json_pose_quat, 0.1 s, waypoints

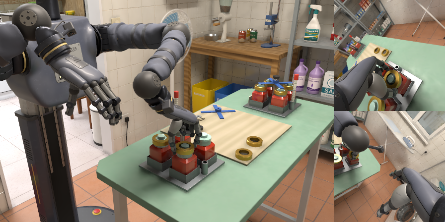R 490 -225 287, 1 0 -100, 94 34 0, 96, tips 15 -12 123, 21 106 124, 4 106 125, -13 107 122, -28 104 102. L 569 33 111, 0 0 -100, -54 -84 0, 33, tips 14 -13 124, 16 -77 125, 6 -45 63, -10 -43 56, -22 -42 51. Base. Camera 990 -634 557, -54 74 -39, 81 59 -1
{"right": {"position": [0.490, -0.225, 0.287], "rotation": [0.002, 0.575, 0.818, 0.001], "gripper": 0.096, "thumb": [0.015, -0.012, 0.123], "index": [0.021, 0.106, 0.124], "middle": [0.004, 0.106, 0.125], "ring": [-0.013, 0.107, 0.122], "little": [-0.028, 0.104, 0.102]}, "left": {"position": [0.569, 0.033, 0.111], "rotation": [0.000, -0.959, 0.282, 0.000], "gripper": 0.033, "thumb": [0.014, -0.013, 0.124], "index": [0.016, -0.077, 0.125], "middle": [0.006, -0.045, 0.063], "ring": [-0.010, -0.043, 0.056], "little": [-0.022, -0.042, 0.051]}, "base": [0.000, 0.000, 0.000]}

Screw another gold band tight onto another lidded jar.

{"right": {"position": [0.489, -0.225, 0.287]}, "left": {"position": [0.572, 0.033, 0.109], "rotation": [0.001, -0.826, 0.564, -0.001], "gripper": 0.018, "thumb": [0.016, -0.036, 0.120], "index": [0.017, -0.055, 0.120], "middle": [0.006, -0.044, 0.063], "little": [-0.021, -0.041, 0.052]}, "base": [0.000, 0.000, 0.001]}
